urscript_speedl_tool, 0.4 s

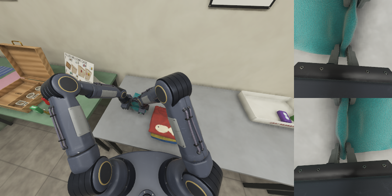R -38 687 441, -10 97 24, 22 -22 95, 15. L -135 688 476, 19 97 17, -23 21 -95, 18. Base. Head 0 50. Camera 710, 0 77 64, 100 0 0

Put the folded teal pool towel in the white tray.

speedl(in_tool([-0.001, 0.009, -0.001, 0.01, -0.01, 0.00]), a=5) # right
rq_move(241) # right
speedl(in_tool([0.000, -0.011, 0.000, 0.01, -0.01, 0.01]), a=5) # left
rq_move(236) # left
set_base([0.000, 0.000, 0.000])
set_head([0.00, 0.00])
